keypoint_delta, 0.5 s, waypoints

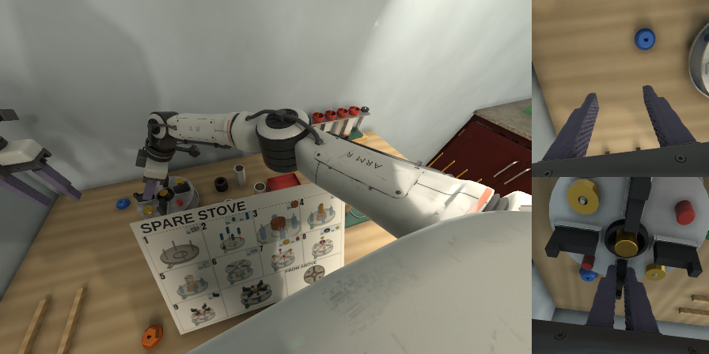R -368 450 328, -52 84 -16, 30 0 -95, 11. L -550 392 270, 0 100 0, 96 0 29, 60. Base. Head -24 49. Camera 1368, 0 75 66, 100 0 0

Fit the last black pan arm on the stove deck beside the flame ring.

R500494500497500510503500491 L500500500 B500500500
